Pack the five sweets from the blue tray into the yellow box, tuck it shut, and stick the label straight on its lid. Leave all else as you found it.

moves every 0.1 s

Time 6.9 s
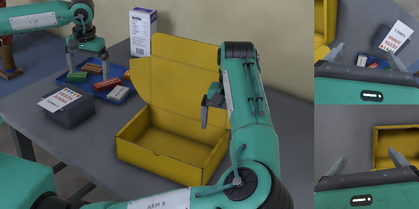C534 R541656447499600501407499536110e534617355 L441657519499600500407499536110e350615505

R498499499 L498499499
L497496502
L494491507
L489482517
L483472527
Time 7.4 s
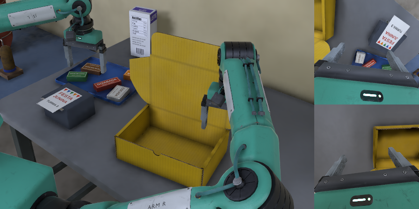C534 R541656447499600501407499536110e534617355 L439652525499600500407499536110e350614505

L479467532
L479466534
L483472527
L489482517
L493490509
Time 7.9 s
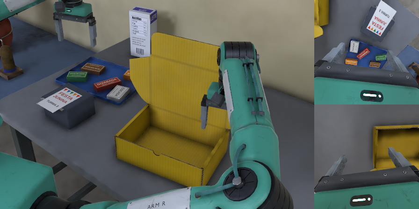C534 R541656447499600500407499536110e534617355 L431638539499600499407500536110e350613503

hold
hold
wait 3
L497499499
hold
hold
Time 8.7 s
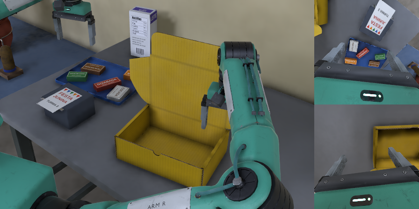C534 R541656447499600501407499536110e534617355 L430637540499600500407499536110e350612503

hold
B501499499
B506492495
L499499499 B514481487
R503501500 B523469479
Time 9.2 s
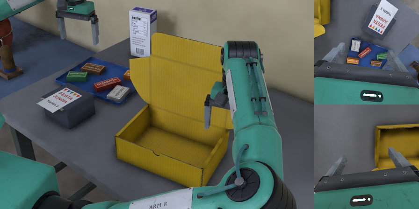C534 R545655445500600501407500537110e538617354 L435637540500600500407500538110e357612505

B528460473
B531456471
B531457471
B527462474
B520472480
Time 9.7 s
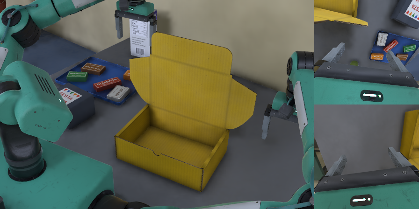C534 R581657435499600501412499547110e561617344 L482637540498600500412499547110e397612514

B512483488
hold
hold
hold
hold
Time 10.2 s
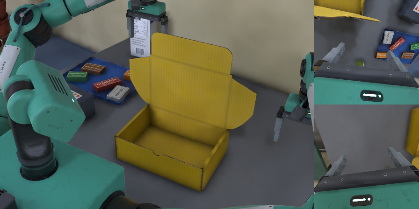C534 R584655432500600501413500549110e565617342 L488637540499600500413500549110e404612515

hold
hold
hold
hold
hold
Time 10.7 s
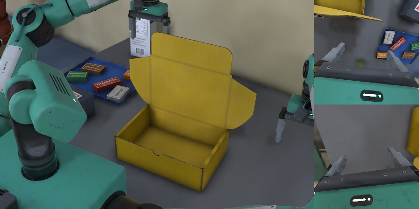C534 R585656432499600501413499549110e565617342 L489637540499600500413499549110e405612515

hold
L495506503500500500467
L488514509500499500500
L477525517500498500500
L468535524500498499500
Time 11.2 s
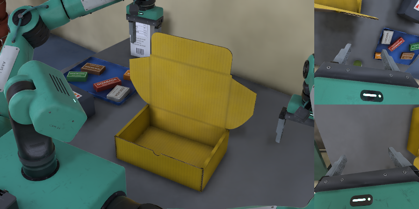C534 R586656432499600501413499549110e565617342 L484644544499600500412499548077e399615519

L464541528500497499500
L463545530500497500500e465522517
L463547530500497500500e466522514
L465547527500497500500e469524513
L471549522500497500500e475526512
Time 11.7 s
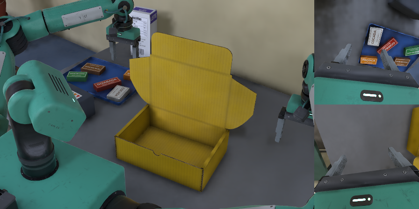C534 R585656432499600501413499549110e565617342 L467666559499600500410499543077e378628528

L479548516500498499500e483523510
L488538508500498499500
L495523502
L499510500
hold
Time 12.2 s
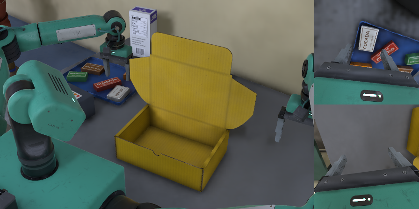C534 R585656432499600501413499549110e565617342 L459687565500600500408500540077e372636532

L499499499
hold
L498500499
L498504499
L497510498
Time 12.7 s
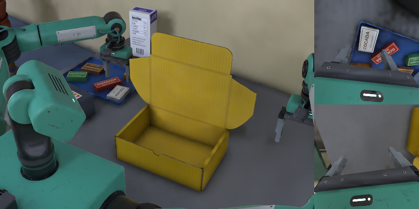C534 R585656432499600501413499549110e565617342 L459688565500600500408500540077e372636532

L496520498
L496527499
L496525499
L498520499
L499515499
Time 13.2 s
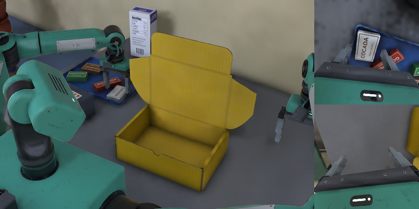C534 R585656432499600501413499549110e565617342 L458701564500600500408500540077e370642533

L499511499e503502501
L499505499
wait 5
L499499500
hold
hold
L499499499500500500476
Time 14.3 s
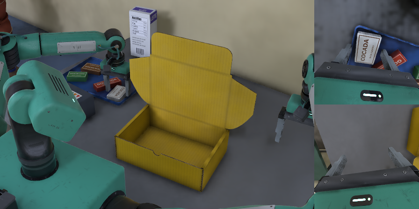C534 R585656432499600501413499549110e565617342 L458703564500600500408500540077e370642533

hold
hold
L499500500
L499498500
L499491500500500500496
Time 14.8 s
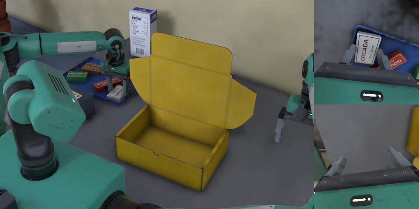C534 R585656432499600501413499549110e565617342 L458703564500600500409500540056e370642533

L499480499
L499464498500501500500
L497450495
L492447482500501500500
L486453466500502500500e485477489
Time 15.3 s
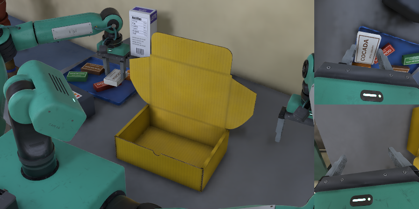C534 R586656432499600501413499549110e565617342 L457680559500600500409500542056e369634531

L480471452e475483489
L476489442e470492490
L476498437499501500500e471496491
L481500437e479495492
L500500438499502501500e500490495
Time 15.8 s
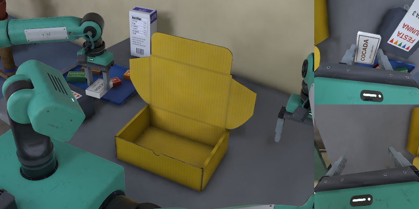C534 R585656432500600501413499549110e565617342 L446675527500600501410500544056e353628525

L521500443e524486499
L541501452499501500500e544484502
L553501459499501500500e557484501
L556500464499501500500e562486498
L556500466500501499500e563489495
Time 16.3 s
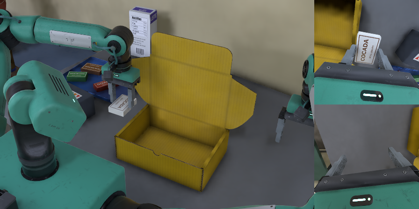C534 R586656432499600500413499549110e565617342 L471675503499600500411499546056e377619524

L557500466500501499500e563491491
L557500465500501499500e564494487
L557500465500501499500e562496483
L556501466500502499500e561499480
L554508467e559505479
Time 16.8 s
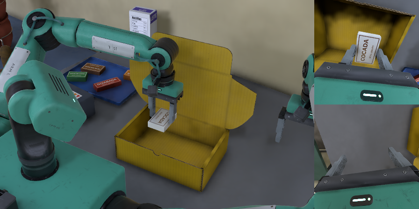C534 R586656432499600501413499549110e565617342 L503675484499600500412499548056e412615515

L550519470e555511479
L536536479e542518488
L519549489e527523499
L506546497e515521505
L500536499e509517505
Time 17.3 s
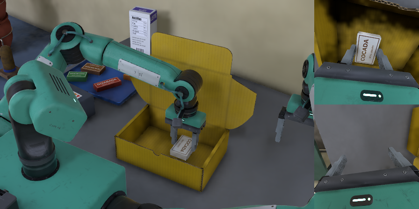C534 R585656432499600501413499549110e565617342 L517697476500600500412500548056e431624510

L498526499e506512503
L499517499
L499508500500501500500
L499502500
hold
hold
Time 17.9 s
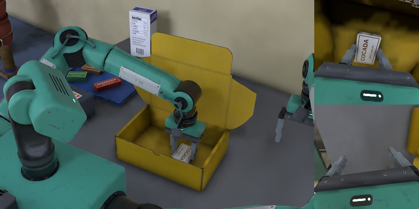C534 R585656432499600501413499549110e565617342 L517703476500600500413500549056e432627511

L498499500500500500511
hold
hold
L499499499
L499498499
L499491499
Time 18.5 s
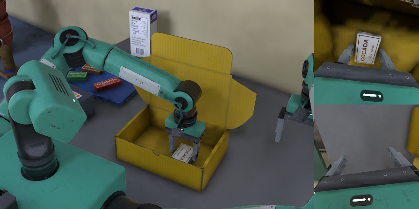C534 R585656432499600501413499549110e565617342 L517703476500600500413500549067e432627511

L498481500
L498464500
L495451501
L484448508e480478498
L470453517e467479505
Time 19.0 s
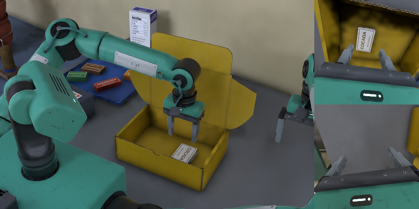C534 R586656432499600501413499549110e565617342 L514683478500600500413500549067e426619510

L455470525e456488516
L446487530e448497522
L443497533500499500500e444502522
L443500533500497500500e442505519
L443500532500494501500e442505515
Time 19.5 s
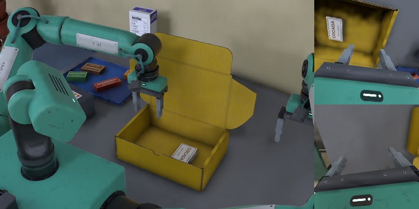C534 R585656432499600501413499549110e565617342 L486675494501600500412501547067e396616520

L443500532500490501500e442506510
L443500532500485501500e441507506
L442500533500481500500e440509502
L443500535500478500500e441511498
L445500537500477501500e446513496
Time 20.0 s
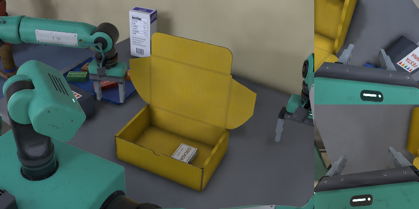C534 R585656432499600501413499549110e565617342 L455675513501600500402501519067e362621523

L454499545500477501500e457513496
L466499553500477500500e471512497
L479500559500477501500e488510501
L488500563500477501500e501506504
L492500565500478501500e509504506
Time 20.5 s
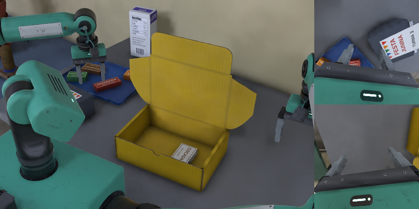C534 R585656432499600501413499549110e565617342 L439675543500600499403500475067e348627522

L493499565501479500500e515504507
L493499565501478500500e519504508
L493499565501478500500e525503509
L494499565502479500500
L494500566502478501500
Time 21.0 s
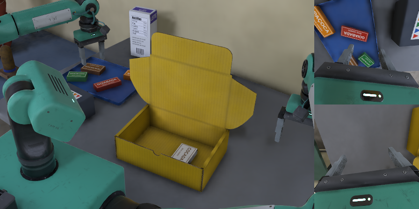C534 R585656432500600501413499549110e565617342 L435675579500600499422500438067e358629526

L494501565501477500500
L495505563501477500500
L496518552501477500500
L497530538501477500500
L498529521501483500500
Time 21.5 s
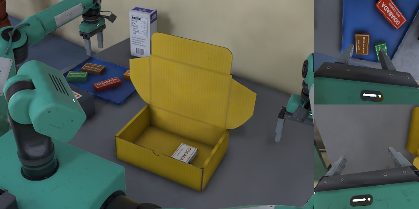C534 R586656432499600501413499549110e565618342 L432683609500600499456499410067e380638533

L500521507502490500500
L500510500
hold
L500500499500500500500
hold
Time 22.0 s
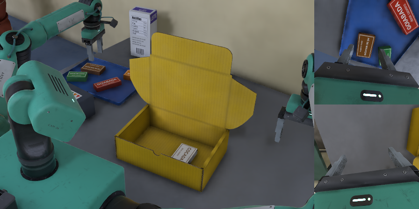C534 R585656432499600501413499549110e565618342 L432689611500600500464500407067e380641533

hold
L499504499500500500510
L499510499
L500520500
L500527500e501509503
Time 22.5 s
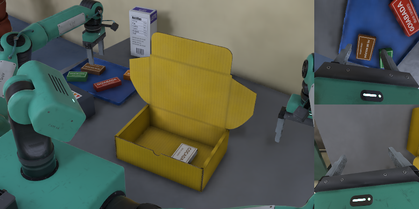C534 R585656432499600501413499549110e565617342 L433694611500600500464500407077e380643534

L500526500
L500520500
L500515499
L500511499
L499505499
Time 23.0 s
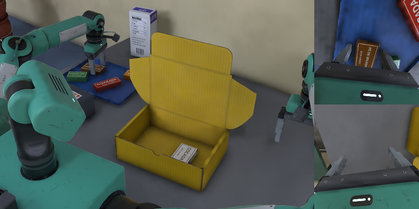C534 R585656432499600501413499549110e565617342 L433705612500600500464500407077e379647535

hold
hold
hold
hold
L499499499500500500477
hold
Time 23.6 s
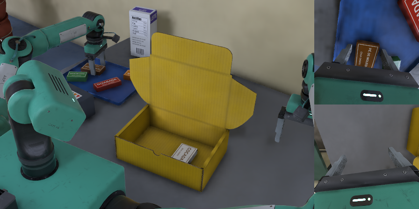C534 R585656432499600501413499549110e565617342 L433705612500600500464500407064e379647535

hold
hold
L499495499500501500496
L499487499501503500500
L499472499501507500500
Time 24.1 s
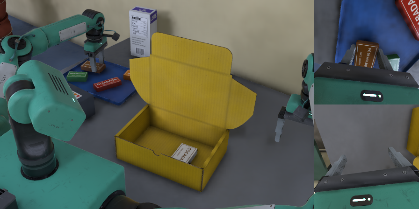C534 R585656432499600501413499549110e565617342 L433702612500600500461500408056e379646535

L499454498500511500500
L500444489500516500500
L501445475500520500500
L502459459500521501500
L504478444500520500500e463478488
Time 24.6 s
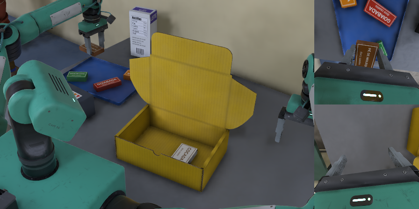C534 R585656432499600501413499549110e565617342 L435676599500600501432500427056e374634531

L505492435499519500500
L505498433499518500500
L506500432499517500500
L506501432499517500500e475495491
L505501433499517500500e481495492
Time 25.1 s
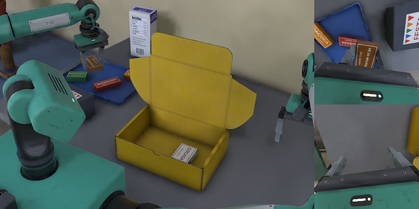C534 R585656432499600501413499549110e565617342 L438675562500600501411500454056e353628524

L506500431498517500500e486496493
L507500431498517500500e491495494
L508500432499518500500e496495496
L514500435499518500500e506492498
L523501438499518500500e520489501
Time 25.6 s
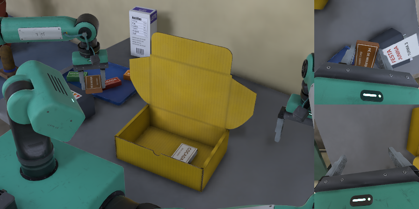C534 R585656432499600501413499549110e565617342 L442675529500600501401500483056e349624521

L535500445499518500500e535487504
L546500451499518500500e549485504
L552500456499518500500e557487503
L553500459499517500500e561490501
L554500460499517499500e563492498
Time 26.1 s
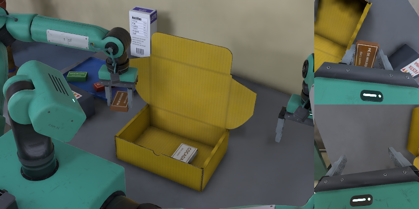C534 R586656432499600500413499549110e565617342 L470675501499600500402499521056e376616522

L554500460500518499500e563495494
L551506461500517499500e562501492
L549516463499516499500e560507492
L539531471499512499500e550514496
L522548484500507499500e534520502
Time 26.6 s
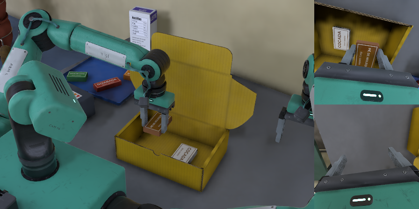C534 R586656432499600501413499549110e565617342 L495685482499600500412499547056e408617517

L508552494e521523507
L500542498e512519507
L498529499e508513505
L499521499e506510503
L499513499
